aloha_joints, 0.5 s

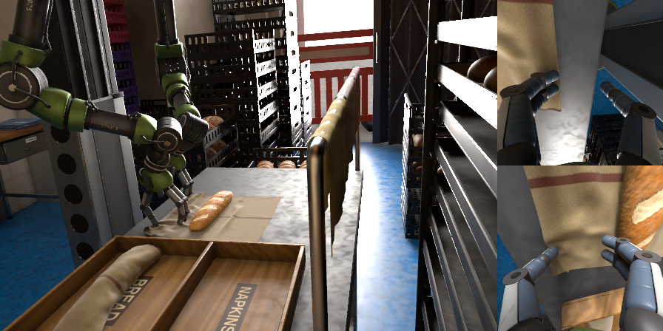R joints -30 -29 99 15 -96 28, 185 -141 25, 17 0 -99, 99 0 17, 65, tips 0 -42 146, 12 40 147, -12 39 147. L joints -56 -19 89 36 -100 50, 108 40 23, -11 0 -99, -99 5 11, 62, tips 0 39 145, 12 -39 147, -12 -40 147. Torso joints 835. Base. Camera 716 -1063 470, -29 91 -29, 96 28 -8
[-0.981, -0.330, 1.548, 0.634, -1.737, 0.868, 0.49, 0.000, 0.039, 0.145, 0.012, -0.039, 0.147, -0.012, -0.040, 0.147, -0.524, -0.506, 1.722, 0.259, -1.680, 0.496, 0.51, 0.000, -0.042, 0.146, 0.012, 0.040, 0.147, -0.012, 0.039, 0.147, 0.835, 0.000, 0.000, 0.000]

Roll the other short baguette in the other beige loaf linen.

[-0.941, -0.356, 1.622, 0.579, -1.740, 0.880, 0.51, 0.000, 0.041, 0.145, 0.012, -0.040, 0.147, -0.012, -0.041, 0.147, -0.502, -0.491, 1.727, 0.280, -1.767, 0.487, 0.50, 0.000, -0.041, 0.146, 0.012, 0.041, 0.146, -0.012, 0.040, 0.146, 0.836, 0.000, 0.000, 0.000]
